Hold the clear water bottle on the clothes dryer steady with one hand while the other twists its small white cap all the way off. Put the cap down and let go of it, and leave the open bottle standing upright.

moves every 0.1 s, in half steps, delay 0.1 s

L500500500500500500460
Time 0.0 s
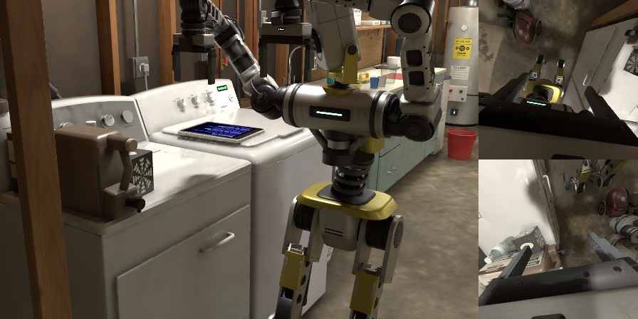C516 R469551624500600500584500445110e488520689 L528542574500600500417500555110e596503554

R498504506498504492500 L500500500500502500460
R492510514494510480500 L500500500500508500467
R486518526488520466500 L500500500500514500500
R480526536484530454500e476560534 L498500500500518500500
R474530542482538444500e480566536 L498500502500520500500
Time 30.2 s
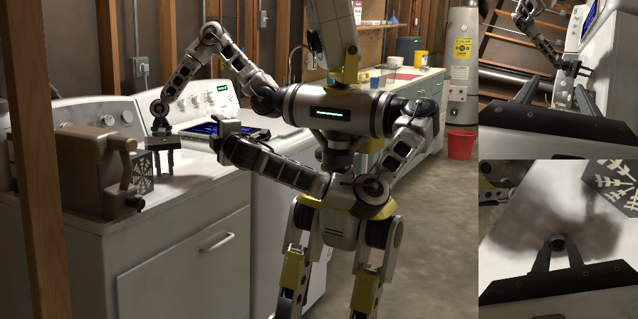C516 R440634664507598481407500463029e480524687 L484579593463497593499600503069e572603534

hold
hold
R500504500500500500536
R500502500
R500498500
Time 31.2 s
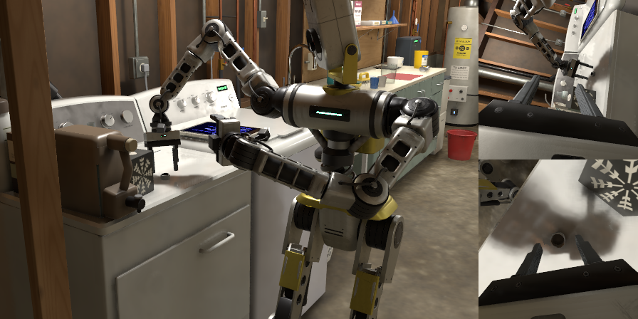C516 R439627665507598481407500463065e484521687 L484579593463497593499600503069e572603534

R490414512
R490416510
R492428510
R494446506
R496470504
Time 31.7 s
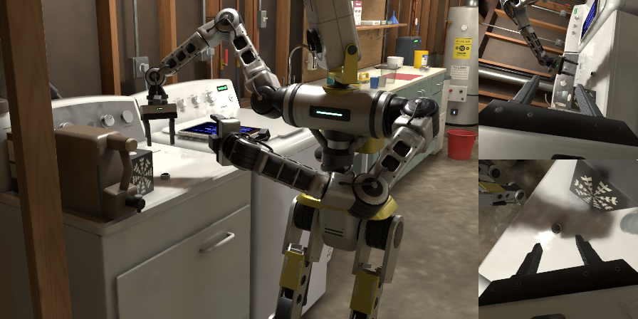C516 R437606668507598481407499463065e494514686 L484579593463497593499600503069e572603534

hold
hold
hold
hold
hold
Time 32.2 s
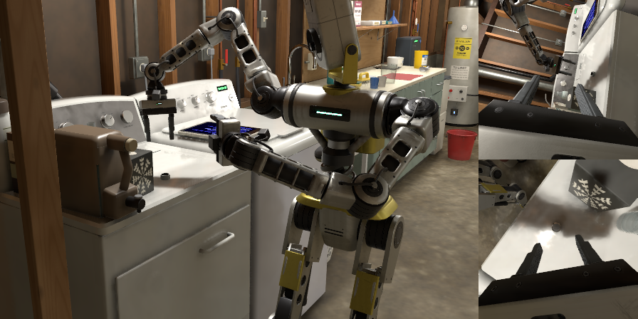C516 R437605668507598481407500463065e494514686 L484579593463497593499600503069e572603534

hold
hold
hold
hold
hold
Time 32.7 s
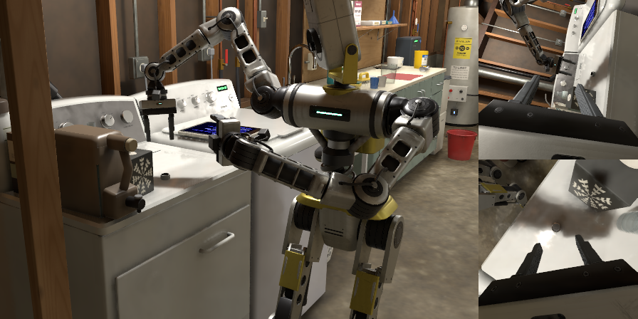C516 R437605668507598481407500463065e494514686 L484579593463497593499600503069e572603534

done
